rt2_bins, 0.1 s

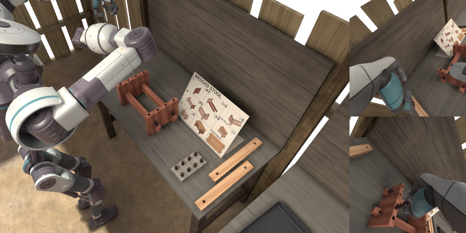R 507 180 282, 2 -39 -92, 99 -10 6, 0, tips 22 45 153, 24 71 155, 9 56 79. L 602 387 470, 0 0 -100, -91 42 0, 19, tips 24 -30 133, 25 -85 135, 9 -54 92. Base. Camera 53 -949 1323, 37 48 -79, 79 -62 0

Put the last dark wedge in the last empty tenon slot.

0 129 130 113 128 127 128 254 128 128 128 128 128 128 128 128 128 128 128 128 128 128 128 214 128 128 128 128 128 128 128 128 128 128 128 128
